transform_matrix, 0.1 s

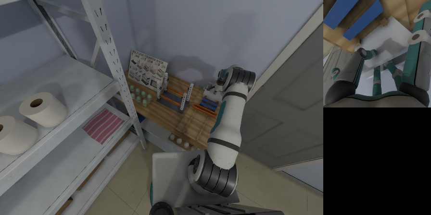R 725 -345 131, 24 -18 -95, 77 -57 30, 8, tips 0 -12 147, 111 -36 131, 7 9 146, -7 10 147, -112 -36 130. Base. Camera 15 181 952, 57 -3 -82, -6 -100 0
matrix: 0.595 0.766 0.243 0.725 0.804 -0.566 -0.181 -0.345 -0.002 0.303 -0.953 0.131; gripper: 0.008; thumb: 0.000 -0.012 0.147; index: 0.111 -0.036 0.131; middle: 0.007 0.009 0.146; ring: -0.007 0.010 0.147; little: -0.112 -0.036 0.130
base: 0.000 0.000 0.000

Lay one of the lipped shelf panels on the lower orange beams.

matrix: 0.595 0.766 0.245 0.726 0.804 -0.566 -0.183 -0.346 -0.001 0.305 -0.952 0.131; gripper: 0.000; thumb: 0.000 -0.003 0.142; index: 0.105 -0.034 0.136; middle: 0.003 0.005 0.143; ring: -0.003 0.005 0.143; little: -0.105 -0.034 0.136
